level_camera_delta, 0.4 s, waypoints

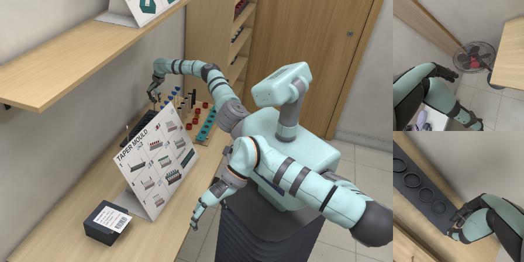R -159 964 1493, 36 93 -12, -88 38 28, 12, tips 13 27 104, 18 52 105, 3 51 104. L 67 691 548, 0 100 0, 81 -1 58, 81, tips 13 10 103, 18 -89 104, 3 -90 105. Base. Camera 1067, 3 61 79, 100 -5 0

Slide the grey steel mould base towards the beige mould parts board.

R510501523501503500501t500500500i500500500m498502501 L501499502500500500500 B500500500
